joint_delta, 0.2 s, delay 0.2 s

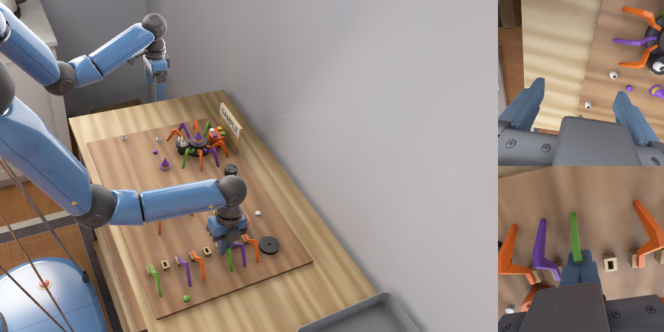R joints 11 19 76 0 -95 80, 547 -304 45, 0 0 -100, -100 1 0, 6. L joints 10 25 89 0 -114 -10, 565 302 166, 0 0 -100, 0 -100 0, 94. Torso joints 700. Camera 117 -1018 1119, 40 62 -67, 88 -45 12

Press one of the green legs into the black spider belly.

R492490561500448523494 L500500501500500500500
